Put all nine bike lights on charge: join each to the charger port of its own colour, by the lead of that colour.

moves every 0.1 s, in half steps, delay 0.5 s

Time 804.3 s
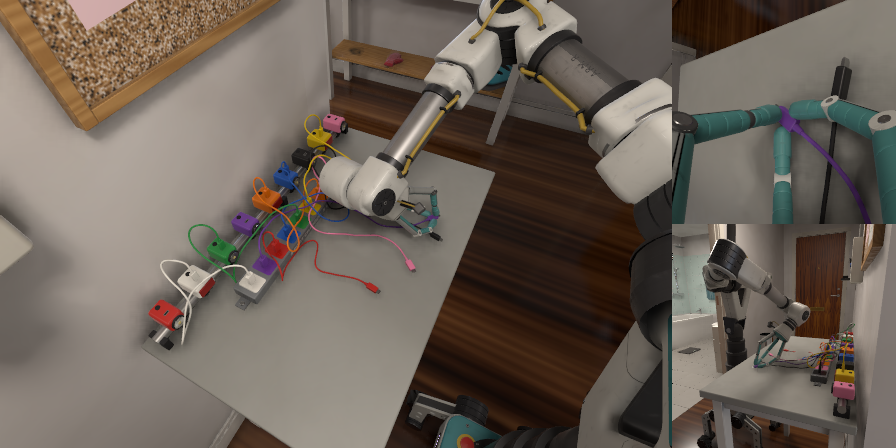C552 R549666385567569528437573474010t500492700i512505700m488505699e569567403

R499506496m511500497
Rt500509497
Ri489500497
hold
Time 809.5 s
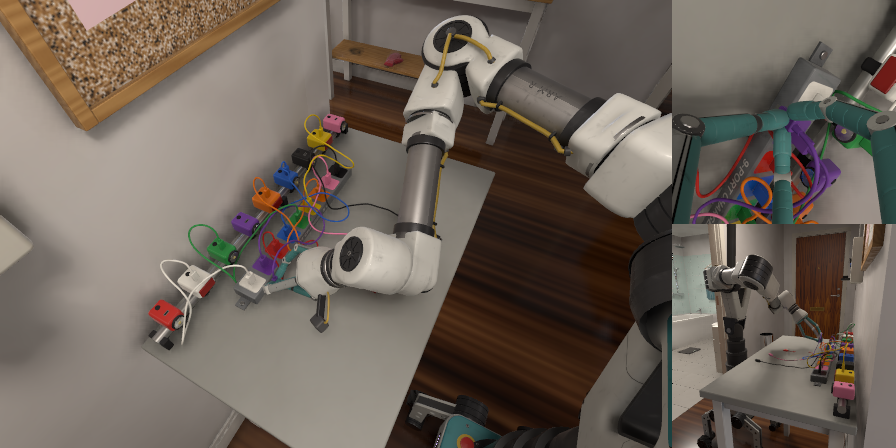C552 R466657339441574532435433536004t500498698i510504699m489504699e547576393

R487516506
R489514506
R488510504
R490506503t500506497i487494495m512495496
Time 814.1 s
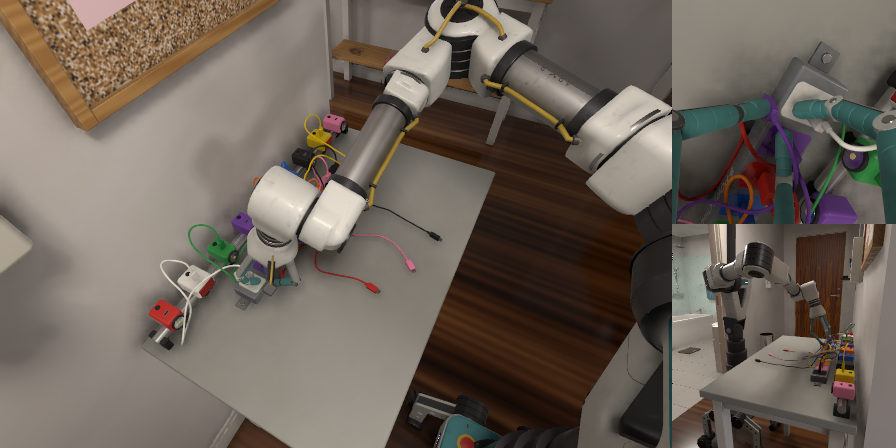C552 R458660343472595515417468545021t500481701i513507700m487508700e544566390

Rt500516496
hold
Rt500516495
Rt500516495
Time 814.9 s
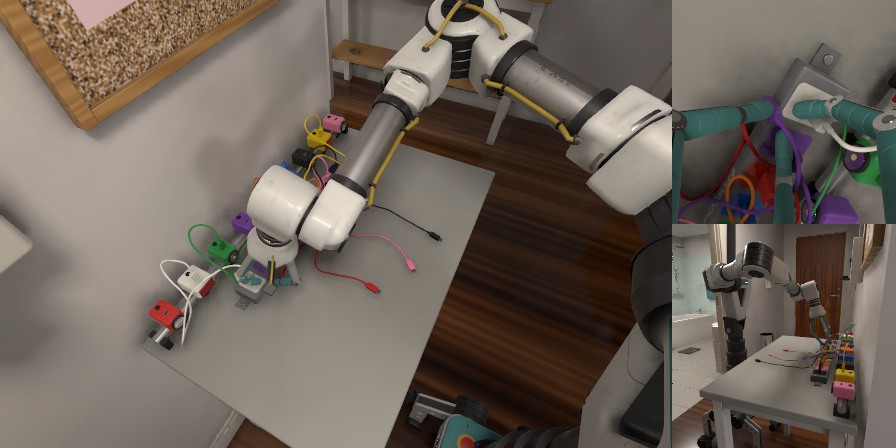C552 R458660343472595515417468545019t500483700i513507700m487508700e544566390

R489498510488500500500t500503499i495497500m504497500
Rt500501500
Rt500502500i495497500m505498500
Rt500503499i495497500m505498500
Ri495497500m504498500
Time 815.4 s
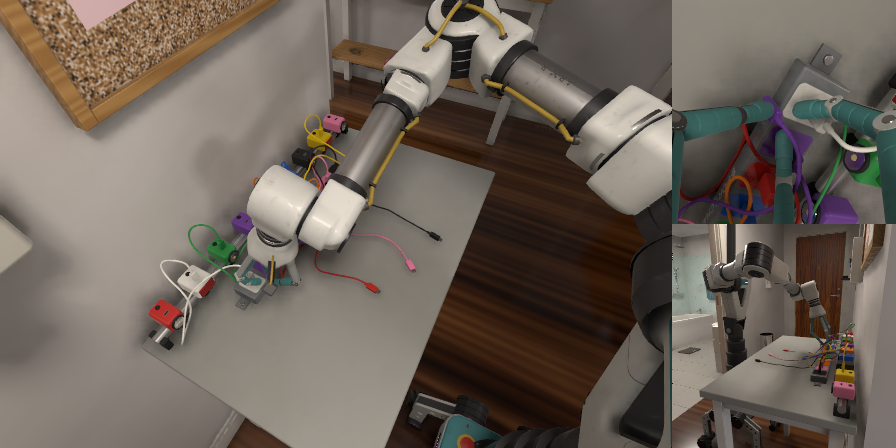C552 R459660343473595514416470546018t500484699i513507700m487508700e545566391

Ri495497500m504498500
Rt500504499i495497500m505498500
Rt500503499i494497500m505498500
Ri494498499m506497499
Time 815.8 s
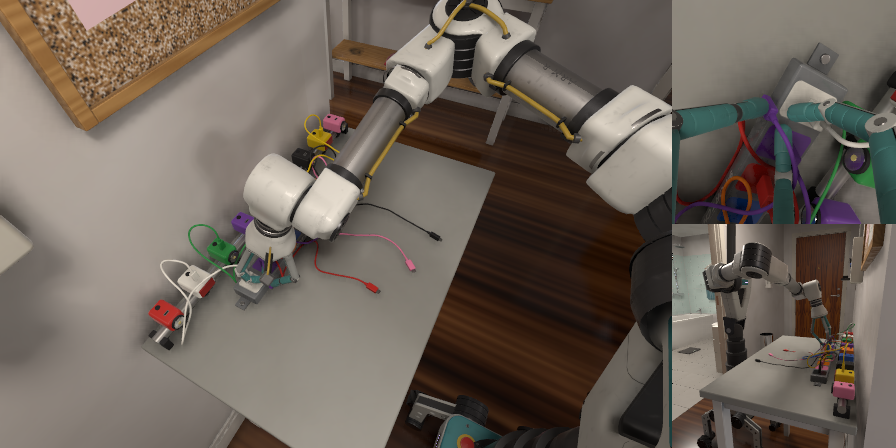C552 R458660343473596509416472547015t500478701i508504700m491505699e546566392

Rt500506498i494498497m505498497
Rt500512497i487494494m512494495
Rt500511497m512495495
R498498500500502500500i488496495
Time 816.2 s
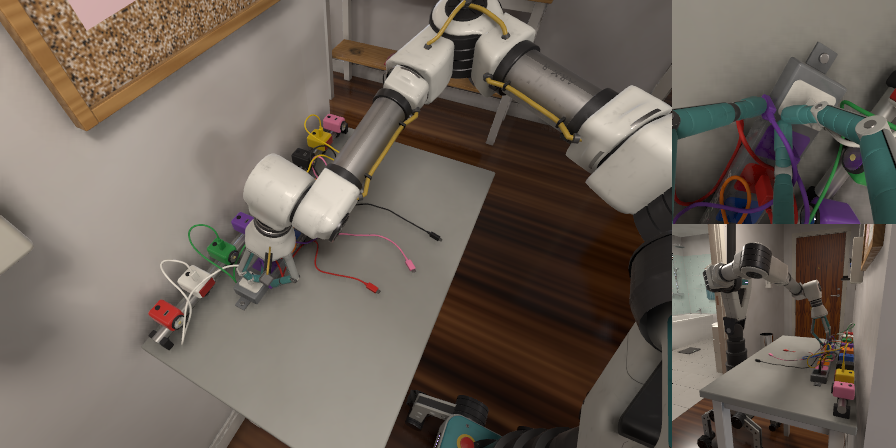C552 R457660343473596509416472547010t500477701i504501701m494503700e546566392

hold
hold
hold
R498500500
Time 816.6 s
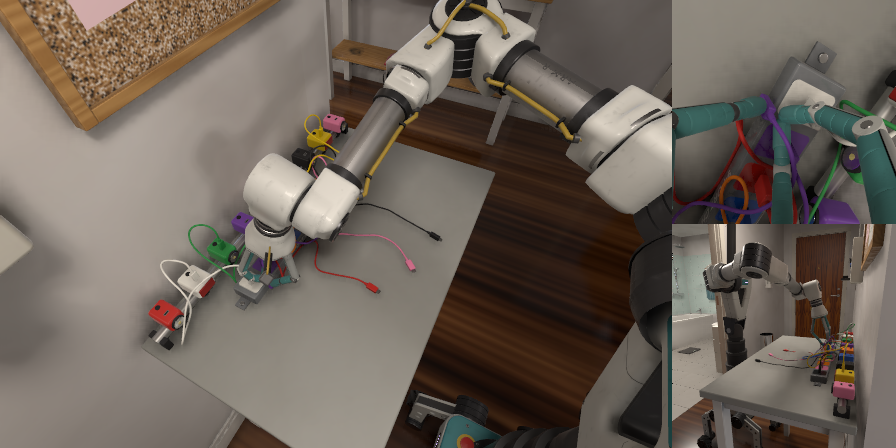C552 R457660343473596509416472547008t500477700i503499700m495500700e546566392

hold
R500500500
R502500498
R504500497
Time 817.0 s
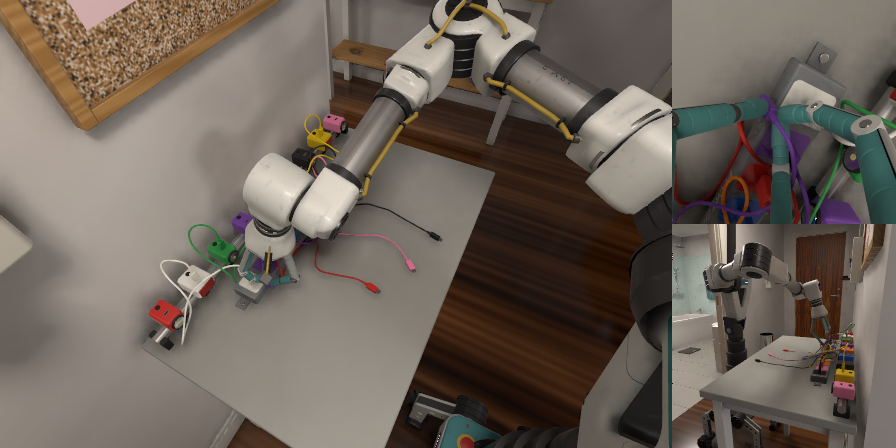C552 R458660343473596509416472548007t500479699i503498700m495500700e546566392

R506500497
R505500495
R507500495
R509498493
R511494492
R513490492t500507498i486494494m513495495
R513484490t500508498i485493494m514494494
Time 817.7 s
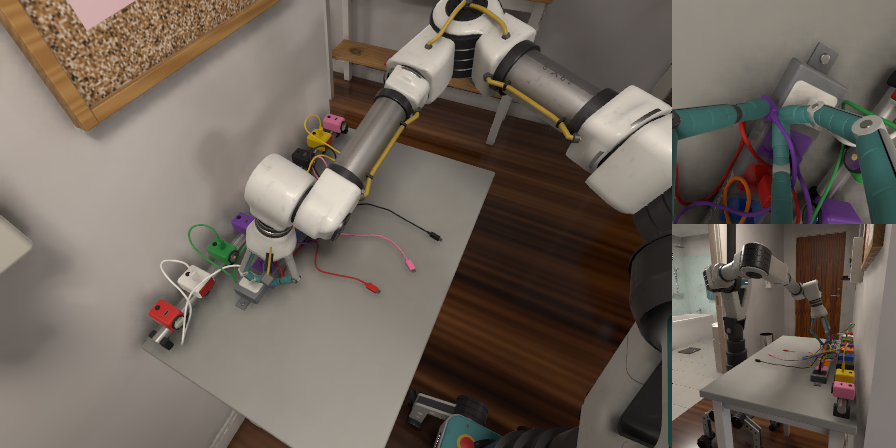C552 R458660343473596509417472548006t500480699i503499700m495500700e547566392

Rt500509497i483493492m516493493
R505490493t500510497i482492492m517492493
Rt500511497i481491491m518492492
Rt500512496i480490490m520491491
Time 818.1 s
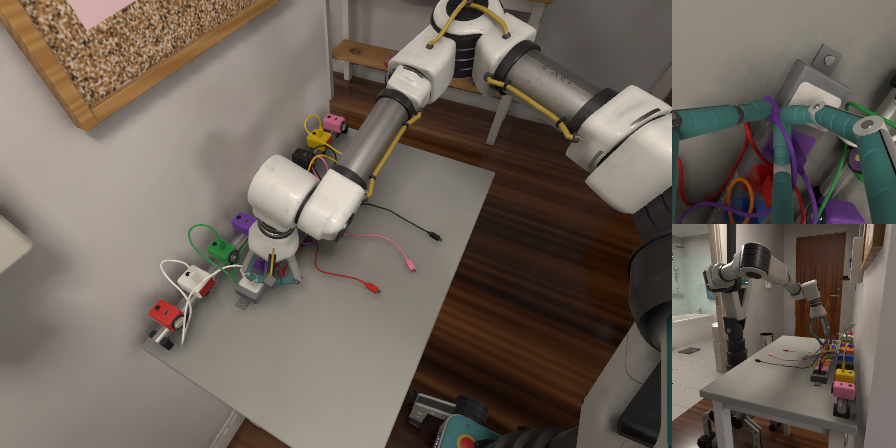C552 R459660343473596509417472548005t500482699i503500700m495501700e547566392

Rt500513496i478489489m521490490
Rt500514495i477489488m522489489
R504494497t500515495i476488487m523489488
R509484495t500516495i474487487m525488488
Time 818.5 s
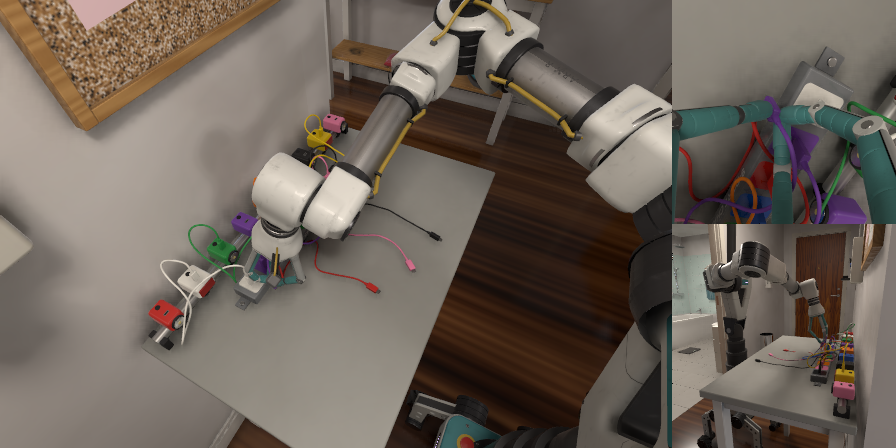C552 R461658342473596509417472548004t500483698i503500700m495501700e548566393

R517470493t500511497i480490490m519491491
R524450497500500498500t500505499i486494494m513495495e521472507
R525432504t500504499i488495495m511496496e529456508
R523414517501500496500t500506498i486494494m512495495e538450511
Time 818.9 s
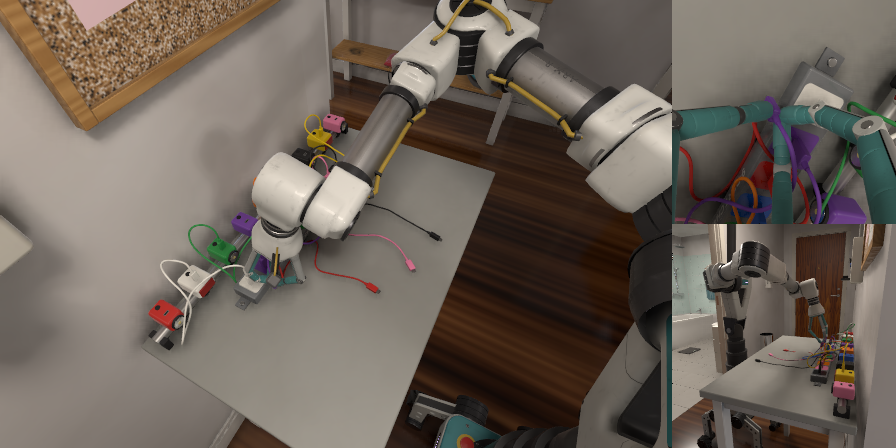C552 R461658342473596509417472548003t500483698i503500700m496500700e548565393

R518408528501500494500t500508498i485493494m514494494e536454509
R510408543t500509497i484493492m516493493e538462509
R498414557501500494500t500510497i482492492m517492492
R486422569t500511497i481491491m518492492
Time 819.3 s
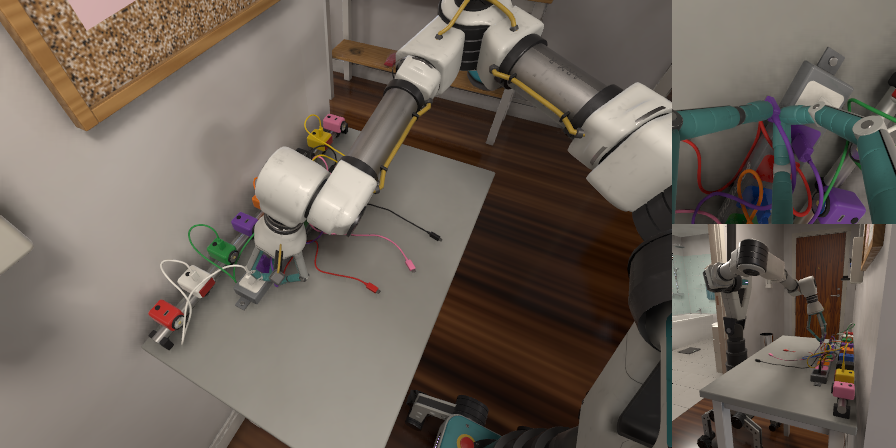C552 R463654341473596509417472548004t500483698i503500700m495500700e550563393

R477438576501500494500t500512496i480490490m520491491
R463456582501500494500t500513496i478490489m521490490
R454476586t500514495i477489488m522489489e491498495
R445500581501500496500t500515495i476488487m523489488e476508491
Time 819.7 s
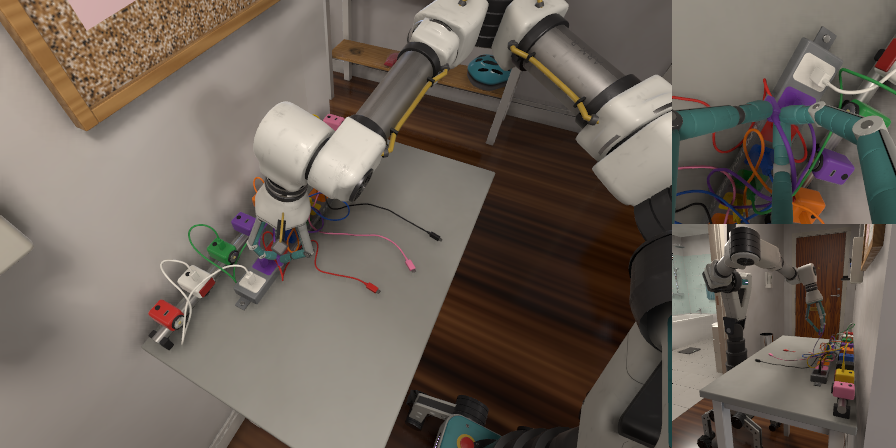C552 R466640346475596509416474547004t500483699i503500700m495501700e556555395

R442520575503500495500t500516495i475487487m525488488e468514488
R442540563i473486486m526487487
R448548548t500517494i472486485m527487486
R460550532t500519493i471485484m528486485
